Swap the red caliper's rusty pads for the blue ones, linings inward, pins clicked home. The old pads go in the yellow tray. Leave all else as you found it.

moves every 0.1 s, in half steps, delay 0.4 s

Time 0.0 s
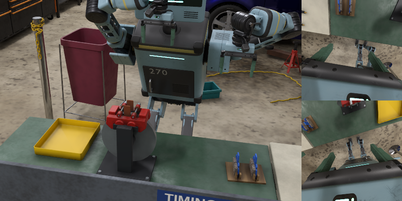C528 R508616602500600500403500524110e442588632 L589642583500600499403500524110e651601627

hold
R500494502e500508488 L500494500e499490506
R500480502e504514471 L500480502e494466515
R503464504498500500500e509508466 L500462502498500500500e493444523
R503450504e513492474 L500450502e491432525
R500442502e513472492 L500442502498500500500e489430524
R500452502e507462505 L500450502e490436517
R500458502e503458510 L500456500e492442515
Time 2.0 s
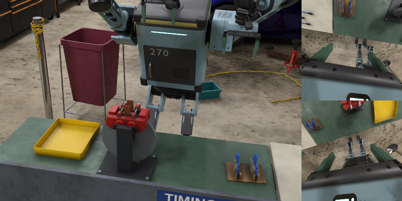C528 R508594601500600500403500524110e445576628 L589621583500600500403500524110e646568635

B514477511
B516473513
B517472514
B515476513
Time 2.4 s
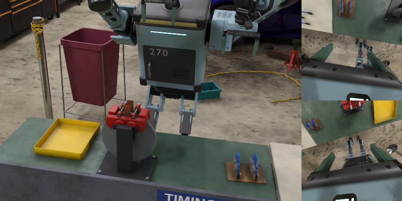C528 R506594601500600500403500523110e442575626 L587621583499600499403500523110e643568636

B511482509
B506490505
hold
hold
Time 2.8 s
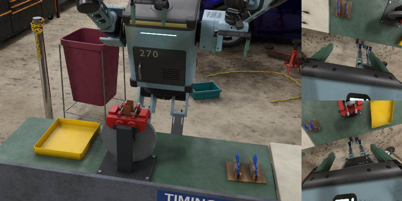C528 R496594596501600500402500519110e434575621 L578621581500600499402500520110e634568636

hold
hold
hold
hold
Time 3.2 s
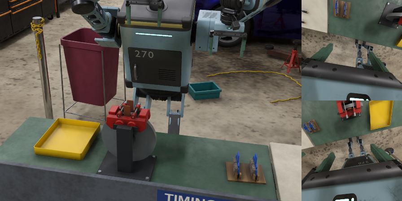C528 R494594594501600500402501518110e429575617 L576621580500600499402500518110e629568636

hold
L502500500
hold
hold
